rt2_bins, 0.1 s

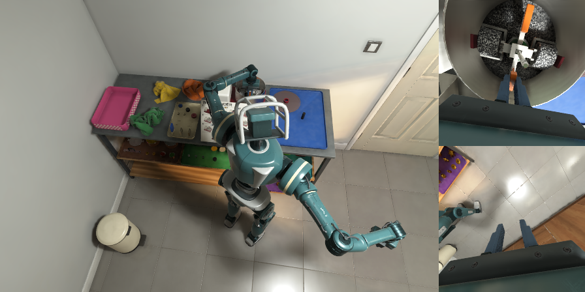R 150 -675 149, 0 0 -100, 10 -99 0, 33. L 502 406 175, -1 0 -100, 57 -82 0, 11. Base. Camera -551 -344 1578, 36 38 -85, 67 -74 -4

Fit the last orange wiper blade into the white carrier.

0 128 128 128 128 128 128 178 128 128 124 128 128 128 255 128 128 128
